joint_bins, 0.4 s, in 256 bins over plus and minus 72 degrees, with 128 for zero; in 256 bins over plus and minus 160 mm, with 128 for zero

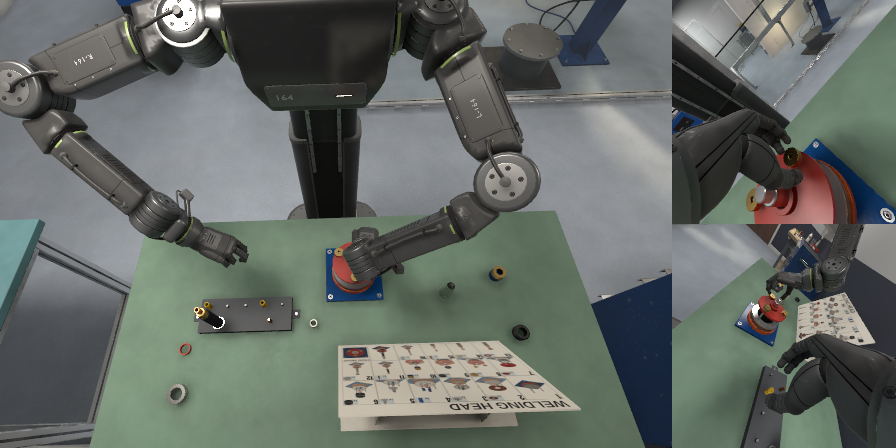R joints 61 77 -99 122 88 -31 -41, 342 -221 204, 0 0 -100, 26 97 0, 37, tips 12 15 105, 20 64 105, 5 64 106, -9 34 55, -18 33 50. L joints 73 24 -121 95 104 -72 -124, 309 112 125, 0 0 -100, 99 -17 0, 32, tips 12 -15 105, 20 -63 106, 5 -55 103, -8 -34 55, -17 -33 50. Torso joints 858. Base. Camera 651 36 936, -46 -1 -89, 2 100 -2

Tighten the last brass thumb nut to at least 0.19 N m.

128 128 128 128 128 128 128 116 128 128 128 128 128 128 128 128 128 128 128 128 128 128 128 133 142 130 150 131 144 162 102 128 128 128 128 128 128 129 121 131 128 128 128 128 128 128 128 128 128 128
